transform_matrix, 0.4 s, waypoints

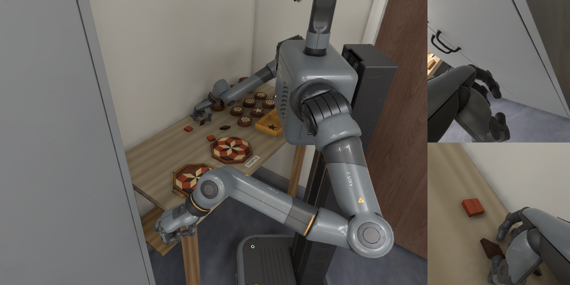R 420 -482 11, 0 0 -100, 98 -21 0, 14, tips 17 25 107, 26 68 109, 6 44 75, -13 41 66. L 446 363 172, 0 1 -100, -98 -18 -1, 13, tips 17 -26 108, 26 -67 109, 6 -44 74, -13 -40 67. Base. Camera 331 872 868, 2 -80 -59, -100 -1 -1
right matrix: 0.209 0.978 0.000 0.420 0.978 -0.209 0.001 -0.482 0.001 0.000 -1.000 0.011; gripper: 0.014; thumb: 0.017 0.025 0.107; index: 0.026 0.068 0.109; middle: 0.006 0.044 0.075; ring: -0.013 0.041 0.066
left matrix: 0.179 -0.984 0.004 0.446 -0.984 -0.179 0.011 0.363 -0.010 -0.006 -1.000 0.172; gripper: 0.013; thumb: 0.017 -0.026 0.108; index: 0.026 -0.067 0.109; middle: 0.006 -0.044 0.074; ring: -0.013 -0.040 0.067
base: 0.000 0.000 0.000

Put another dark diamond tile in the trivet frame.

right matrix: 0.209 0.978 0.001 0.420 0.978 -0.209 0.002 -0.482 0.002 0.001 -1.000 0.008; gripper: 0.009; thumb: 0.017 0.030 0.107; index: 0.026 0.063 0.109
left index: 0.025 -0.067 0.109; middle: 0.006 -0.044 0.075
